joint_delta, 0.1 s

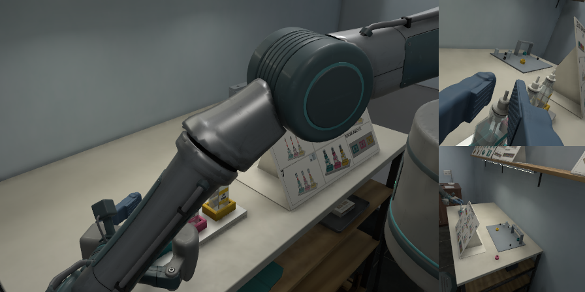R joints -65 91 47 -62 106 -37, 457 423 129, 55 -83 -9, -83 -56 0, 19. Torso joints 321. Base. Camera 2 714 532, 61 -63 -48, -72 -70 -1

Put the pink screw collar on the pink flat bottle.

R500497505501499502506 B500500500
